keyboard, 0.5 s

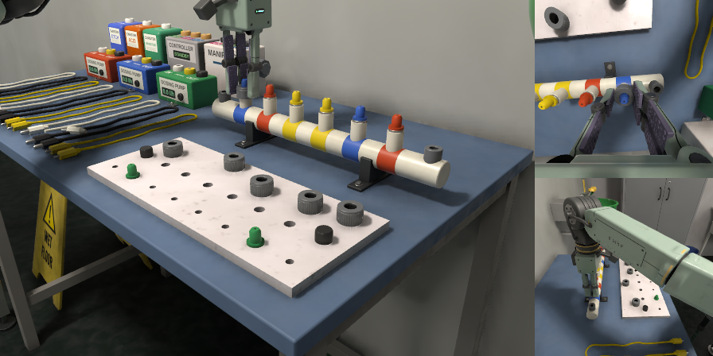R -40 204 799, 0 100 0, -65 0 76, 29. Base. Camera 1099, -1 43 90, 100 2 0

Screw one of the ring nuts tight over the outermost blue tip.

> r1 e12 z15
